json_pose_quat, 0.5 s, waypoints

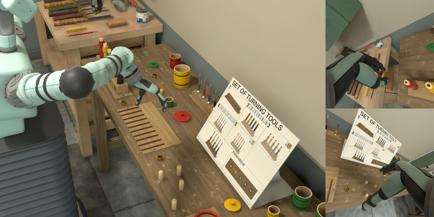R 458 -321 268, 0 0 -100, 78 -63 0, 81, tips 13 -10 103, 18 89 104, 3 90 105. L 497 472 312, 0 0 -100, -74 -67 0, 15, tips 14 -25 104, 20 -52 105, 5 -53 105. Base. Camera -1 -1484 1146, 32 75 -58, 92 -40 0
{"right": {"position": [0.458, -0.321, 0.268], "rotation": [0.000, 0.903, 0.430, 0.001], "gripper": 0.081, "thumb": [0.013, -0.010, 0.103], "index": [0.018, 0.089, 0.104], "middle": [0.003, 0.090, 0.105]}, "left": {"position": [0.497, 0.472, 0.312], "rotation": [0.000, -0.914, 0.405, -0.003], "gripper": 0.015, "thumb": [0.014, -0.025, 0.104], "index": [0.020, -0.052, 0.105], "middle": [0.005, -0.053, 0.105]}, "base": [0.000, 0.000, 0.000]}

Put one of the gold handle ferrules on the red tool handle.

{"right": {"position": [0.462, -0.322, 0.266], "rotation": [-0.002, 0.903, 0.430, 0.000]}, "left": {"position": [0.501, 0.471, 0.311], "rotation": [0.000, -0.915, 0.404, 0.001], "gripper": 0.001, "thumb": [0.014, -0.037, 0.101], "index": [0.020, -0.048, 0.104], "middle": [0.005, -0.047, 0.103]}}
